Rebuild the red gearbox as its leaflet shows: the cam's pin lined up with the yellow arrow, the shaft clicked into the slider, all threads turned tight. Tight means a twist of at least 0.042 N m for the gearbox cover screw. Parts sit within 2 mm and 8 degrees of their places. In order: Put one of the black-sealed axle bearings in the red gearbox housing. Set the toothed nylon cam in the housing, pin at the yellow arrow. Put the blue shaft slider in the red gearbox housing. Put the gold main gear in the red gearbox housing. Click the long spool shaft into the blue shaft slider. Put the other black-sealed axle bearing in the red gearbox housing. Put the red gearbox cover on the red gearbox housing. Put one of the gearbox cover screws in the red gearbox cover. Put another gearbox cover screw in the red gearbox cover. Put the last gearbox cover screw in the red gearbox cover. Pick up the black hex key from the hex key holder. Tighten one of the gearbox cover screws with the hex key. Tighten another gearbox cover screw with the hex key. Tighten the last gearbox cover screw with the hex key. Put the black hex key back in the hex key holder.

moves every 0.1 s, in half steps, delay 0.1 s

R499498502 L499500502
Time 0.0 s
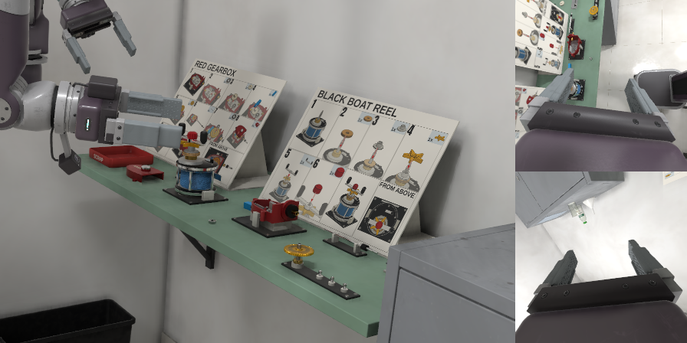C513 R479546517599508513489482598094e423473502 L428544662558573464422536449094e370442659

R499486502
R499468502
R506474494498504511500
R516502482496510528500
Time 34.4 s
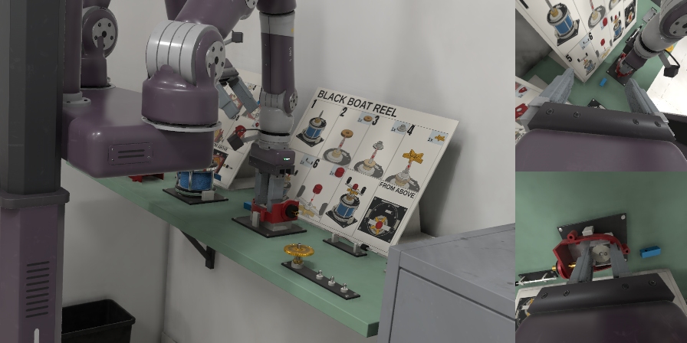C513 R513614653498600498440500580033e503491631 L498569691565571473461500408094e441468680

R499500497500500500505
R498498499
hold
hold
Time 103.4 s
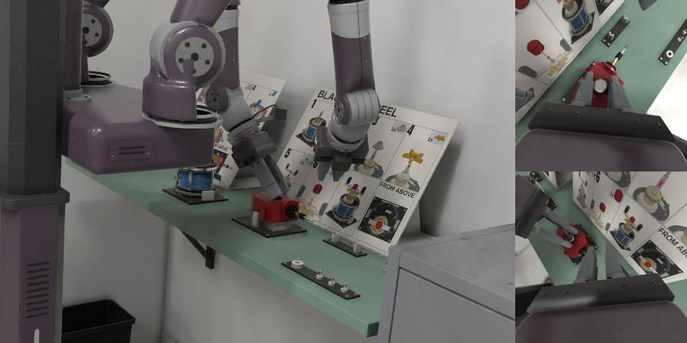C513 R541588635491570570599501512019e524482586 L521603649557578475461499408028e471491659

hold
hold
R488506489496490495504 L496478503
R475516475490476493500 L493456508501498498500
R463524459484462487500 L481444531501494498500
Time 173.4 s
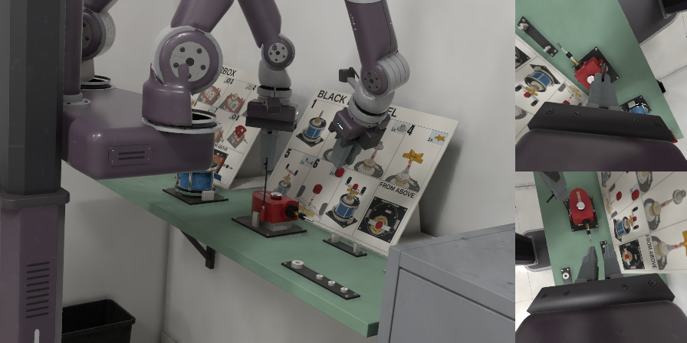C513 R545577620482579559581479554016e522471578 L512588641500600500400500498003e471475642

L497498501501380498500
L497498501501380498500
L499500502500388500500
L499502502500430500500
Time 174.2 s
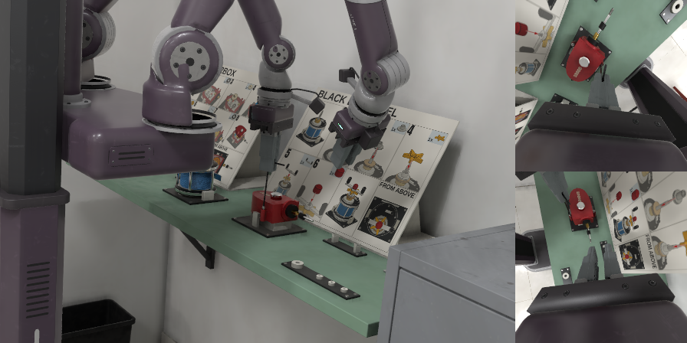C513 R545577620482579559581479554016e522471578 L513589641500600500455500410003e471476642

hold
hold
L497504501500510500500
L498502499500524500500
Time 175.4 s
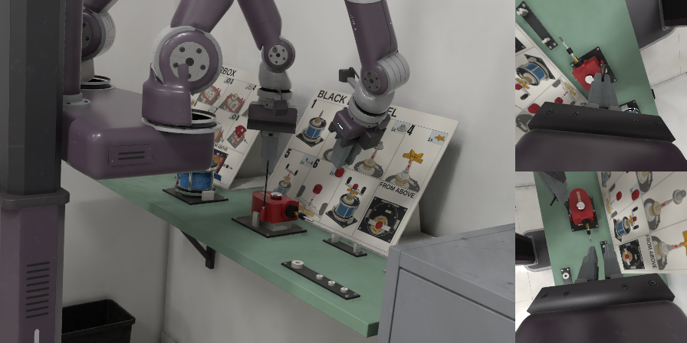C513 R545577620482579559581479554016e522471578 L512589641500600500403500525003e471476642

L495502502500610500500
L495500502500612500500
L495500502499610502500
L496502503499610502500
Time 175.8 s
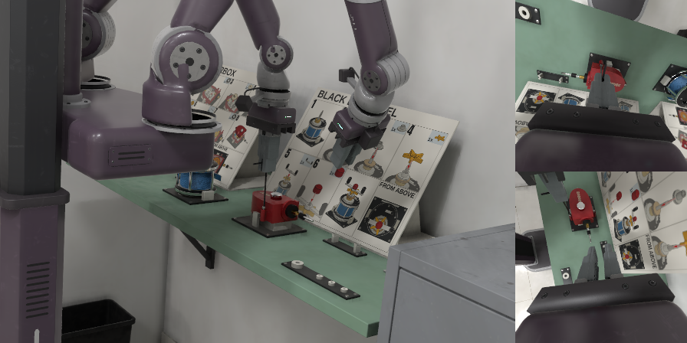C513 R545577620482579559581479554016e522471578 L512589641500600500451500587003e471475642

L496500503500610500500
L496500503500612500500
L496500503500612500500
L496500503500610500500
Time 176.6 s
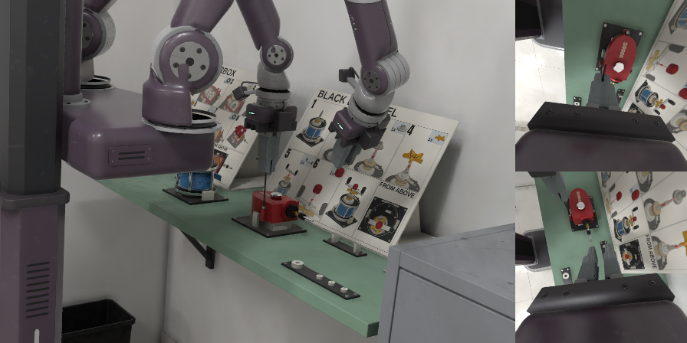C513 R545577620482579559581479554016e522471578 L512589641500600501589499545003e471476642

L499502502499612502500
L499500502499612502500
L498498499500610500500
L498500499500610500500
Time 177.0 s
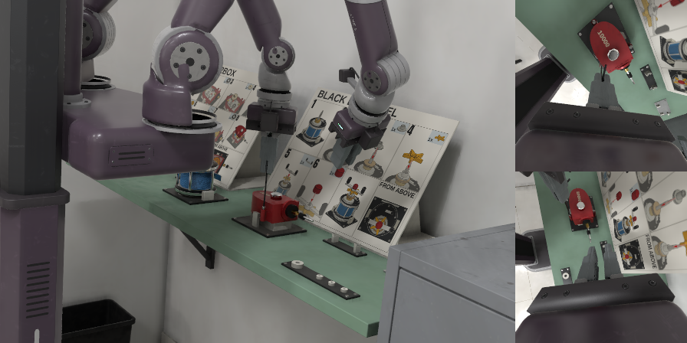C513 R545577620482579559581479554016e522471578 L512590641500600500594500466003e471476642

L498500499500612500500
L498502499499612502500
L498502499499586502500
L496502503498542499500
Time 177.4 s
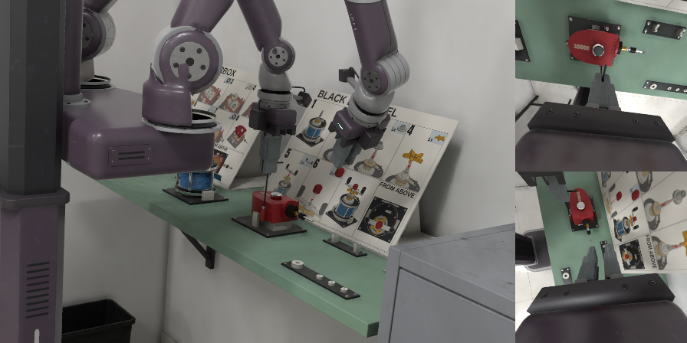C513 R545577620482579559581479554016e522471578 L513590641500600501551501414003e471476642

L496502503498512499500
hold
hold
L496496500502482501500
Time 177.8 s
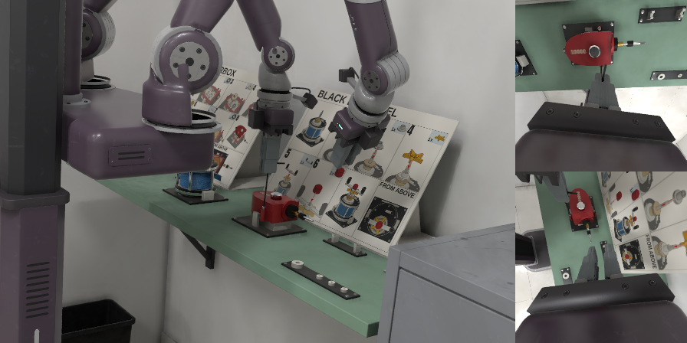C513 R545577620482579559581479554016e522471578 L513590641500600500540500409003e471476642

L496490500502458501500
L496488500500424500500
L496492500500396500500
L497498501500384500500
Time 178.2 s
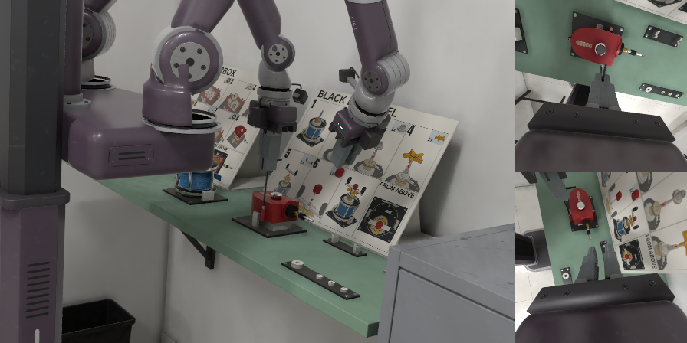C513 R545577620482579559581479554016e522471578 L512588641500600500580500440003e471475642

L497498501500382500500
L497498501500380500500
L498498499502380501500
L498498499502380501500
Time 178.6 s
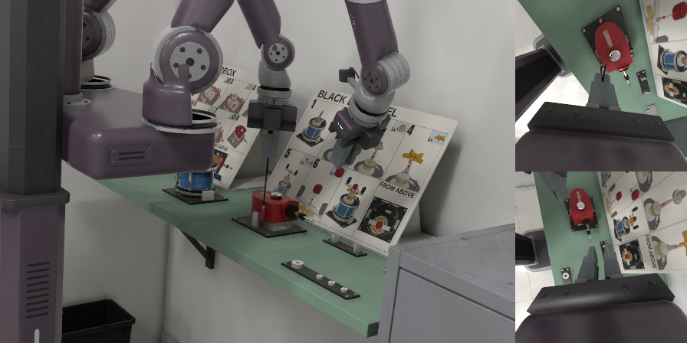C513 R545577620482579559581479554016e522471578 L512588641500600500598500522003e471475642

L494498499501380498500
L494500499501380498500
L497498501500380500500
L500498500500380500500
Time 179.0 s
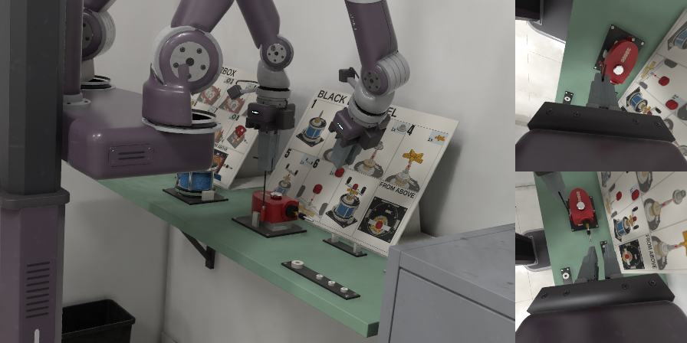C513 R545577620482579559581479554016e522471578 L512588641500600500546500589003e470475642

L500498500500380500500
L498500499500382500500
L496498498501382498500
L496498500501380498500
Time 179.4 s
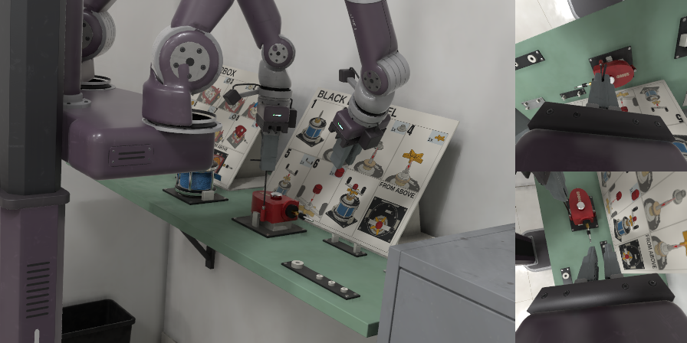C513 R545577620482579559581479554016e522471578 L512588641500600500463500593003e470475642

L499498502500378500500
L500498500500380500500
L500498500500380500500
L497498501501380498500
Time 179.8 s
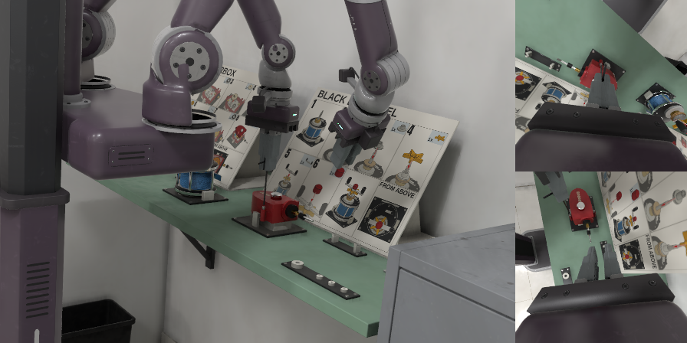C513 R545577620482579559581479554016e522471578 L512588641500600500405500530003e470476642

L497498501501380498500
L496498500501380498500
L499498502500380500500
L499500502500382500500
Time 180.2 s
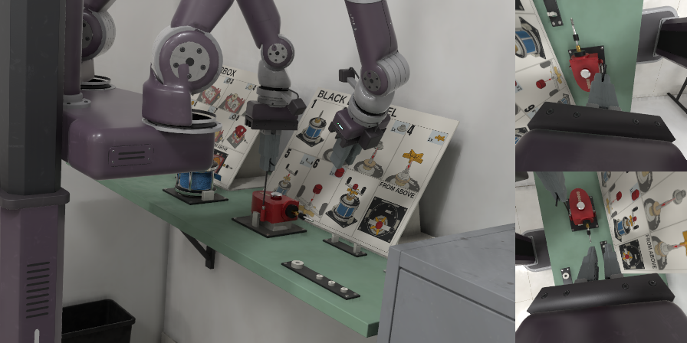C513 R545577620482579559581479554016e522471578 L512588641500600500416500446003e470475642

L499500502500388500500
L498502499503428499500
L496504498
L497506501500496500500
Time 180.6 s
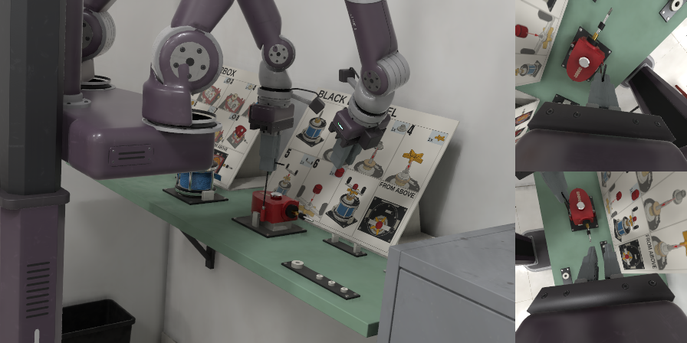C513 R545577620482579559581479554016e522471578 L512589641500600501455501411003e471476642

L497504501
L497504501
L497504501
hold
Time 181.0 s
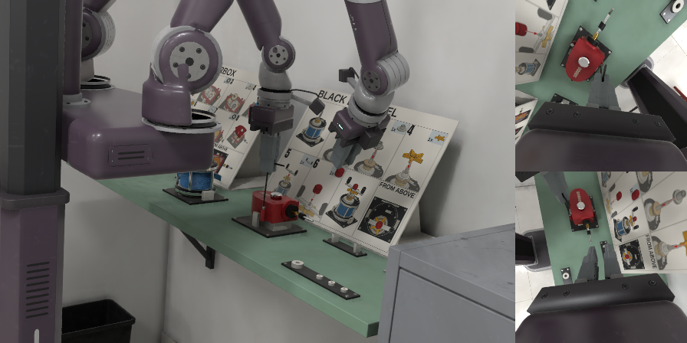C513 R545577620482579559581479554016e522471579 L512589641500600500455500411003e471476642

hold
L497504501500508500500
L498502499500524500500
L498502499500552500500
L497502501498584499500
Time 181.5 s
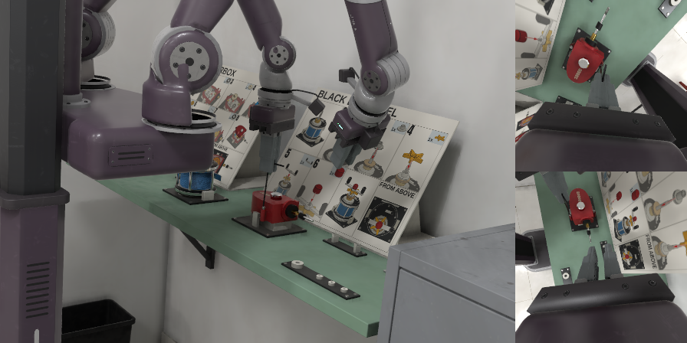C513 R545577620482579559581479554016e522471578 L513589641499600501445500416003e471476642

L496500500498604499500
L496500500498610499500
L496502500500612500500
L496502500500612500500
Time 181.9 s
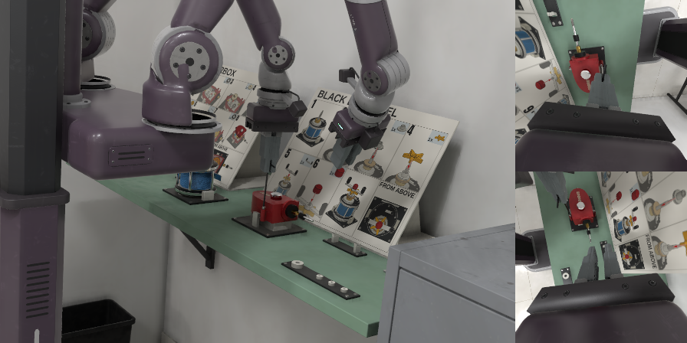C513 R545577620482579559581479554016e522471578 L512589641500600500403500475003e471476642

L494500499500612500500
L496500500499612502500
L495500502499612502500
L495500502500610500500
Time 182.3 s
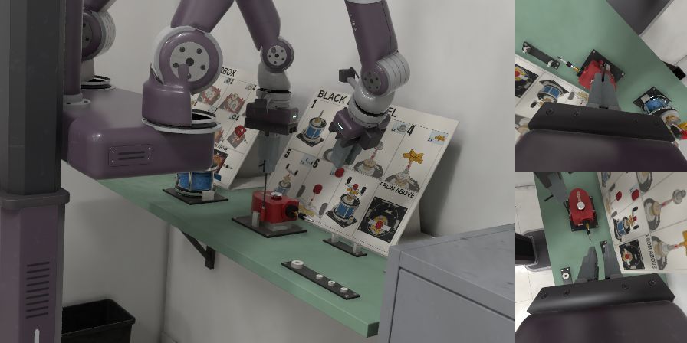C513 R545577620482579559581479554016e522471578 L512589640500600500415500553003e471476642

L496500503500610500500
L496502503500612500500
L498500504499612502500
L496500503500610500500
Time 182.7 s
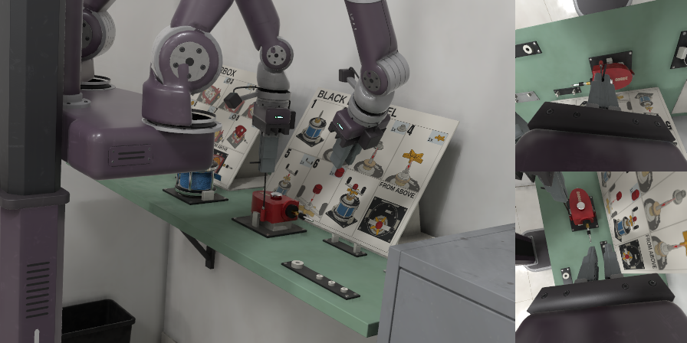C513 R545577620482579559581479554016e522471578 L512589641500600500490500599003e471476642

L496502503500610500500
L497502501500612500500
L497500501500612500500
L497500501500612500500
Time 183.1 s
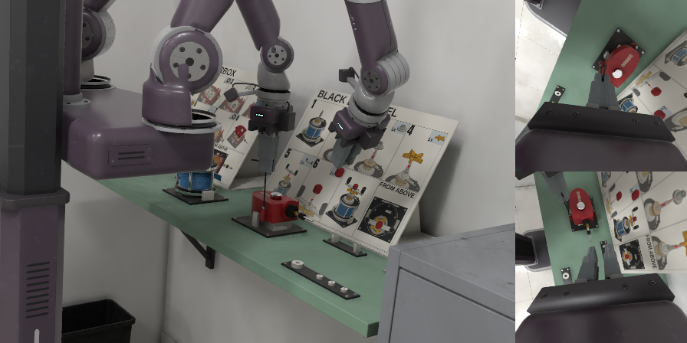C513 R545577620482579559581479554016e522471578 L512589641500600500565500576003e471476642

L497500501500610500500
L499500502500610500500
L499502502500612500500
L497502501500612500500
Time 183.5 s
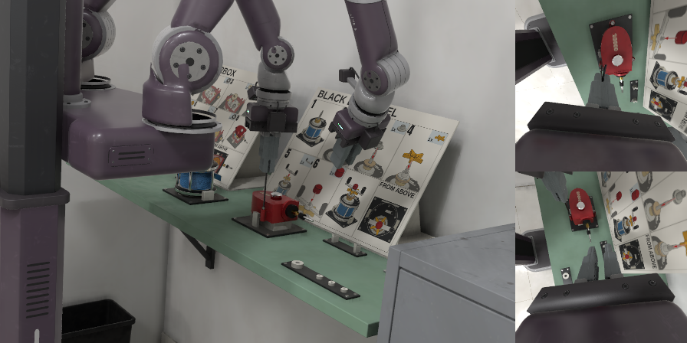C513 R545577620482579559581479554016e522471578 L512589641500600500600500506003e471476642

L498500499500612500500
L498500499500612500500
L498500499500610500500
L496502498500610500500
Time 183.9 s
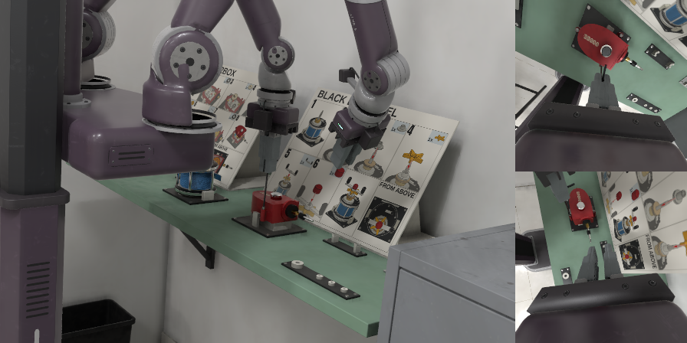C513 R545577620482579559581479554016e522471578 L512589641500600501579500439003e471476642

L498500499499586502500
L497498501499544502500
hold
hold
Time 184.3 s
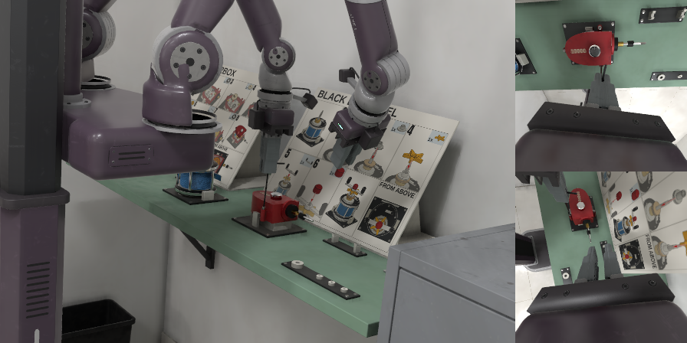C513 R545577620482579559581479554016e522471578 L512590641500600500541500409003e471477642

hold
L497492501500482500500
L497488501500460500500
L495488502500426500500
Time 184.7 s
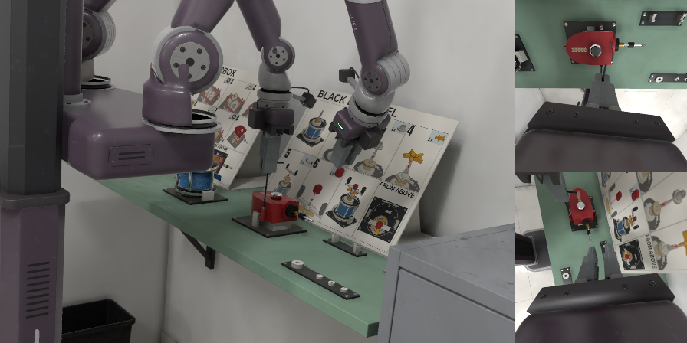C513 R545577620482579559581479554016e522471578 L512589641500600500553500415003e470476642

L496492500502398501500
L496496498502384501500
L497498501500382500500
L496500500501382498500
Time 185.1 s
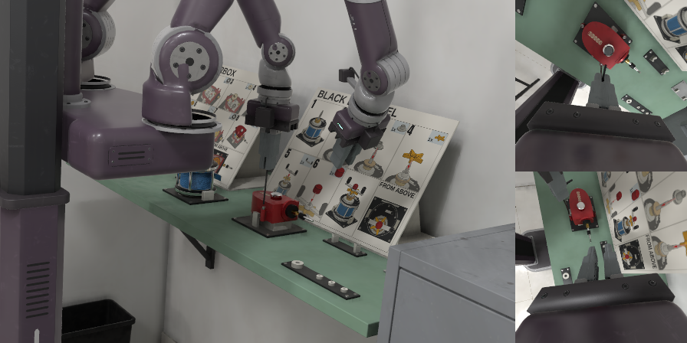C513 R545577620482579559581479554016e522471578 L512588641500600500598500478003e470475642

L495500502500380500500
L496498500500380500500
L497498501500380500500
L499498497502380501500
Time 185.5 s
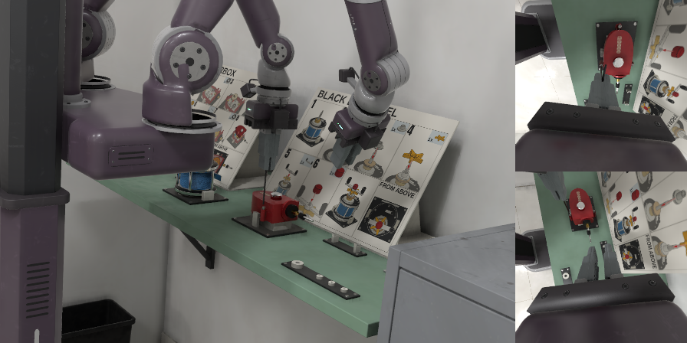C513 R545577620482579559581479554016e522471578 L512588641500600500580500561003e470475642

L498498499500380500500
L498498499500380500500
L497498501500380500500
L496498498501380498500
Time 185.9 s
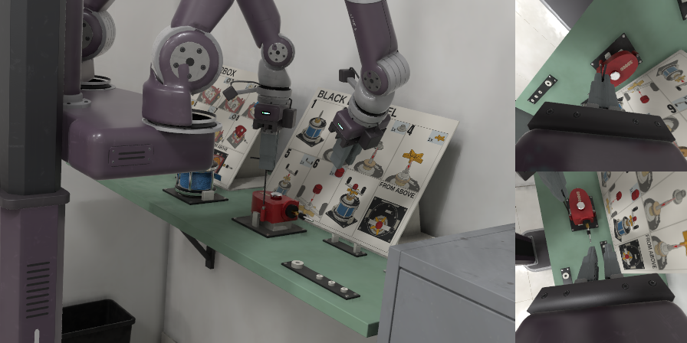C513 R545577620482579559581479554016e522471578 L512588641500600500505500600003e470475642

L498498499501380498500
L498500499500380500500
L499500502500380500500
L499498502500380500500
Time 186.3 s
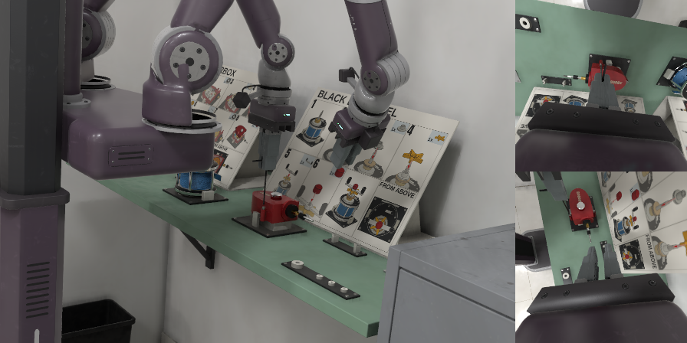C513 R545577620482579559581479554016e522471578 L512588641500600500426500568003e470476642

L498498499501380498500
L498498499501380498500
L497498501501380498500
L499498502500380500500
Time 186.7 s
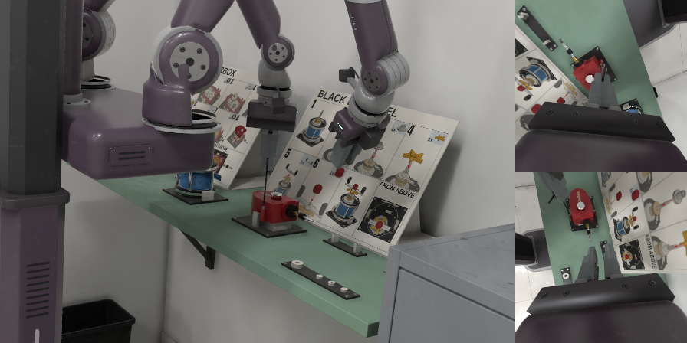C513 R545577620482579559581479554016e522471578 L512588641500600500400500498003e470476642

L499498502500380500500
L499498502500380500500
L497500501501388498500
L496502500501430498500
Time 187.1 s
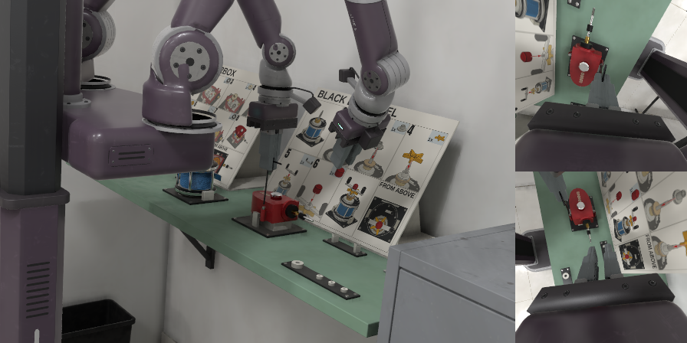C513 R545577620482579559581479554016e522471578 L512588641500600500445500417003e470476642

L497504501500472500500
L497506501
L497506501
hold
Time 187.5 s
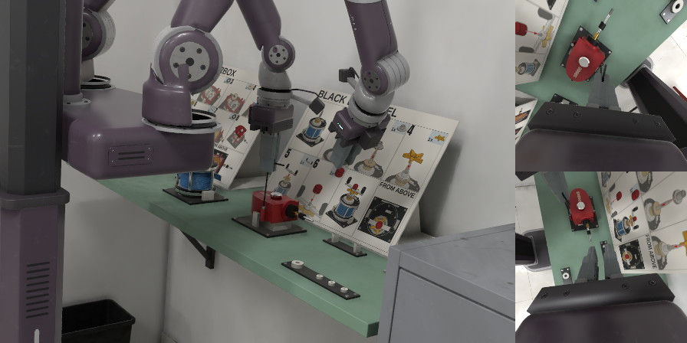C513 R545577620482579559581479554016e522471578 L512589641500600500455500410003e470476642

hold
L497500501500508500500
L498502499500524500500
L498502499500550500500
L498500499500580500500
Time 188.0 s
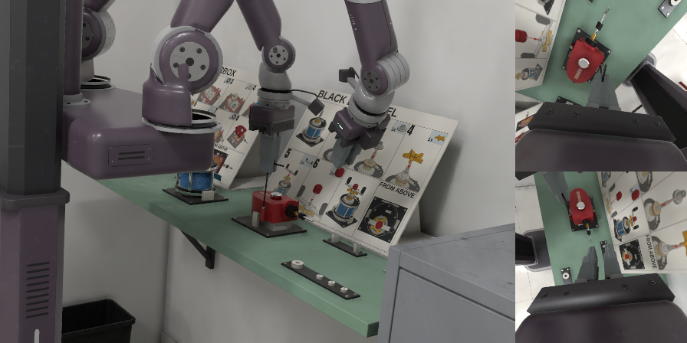C513 R545577620482579559581479554016e522471578 L512589641500600500440500420003e471477642

L496500498500600500500
L496502500498608499500
L496502500498608499500
L494500499500608500500
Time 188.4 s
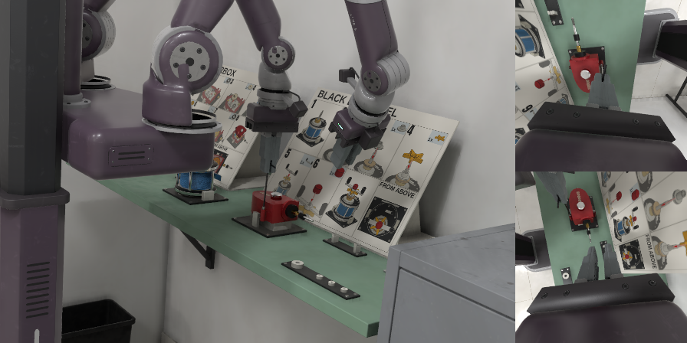C513 R545577620482579559581479554016e522471578 L512589641500600500402500482003e470476642

L496500500500608500500
L497500501499608502500
L496500503499606502500
L495500502500606500500
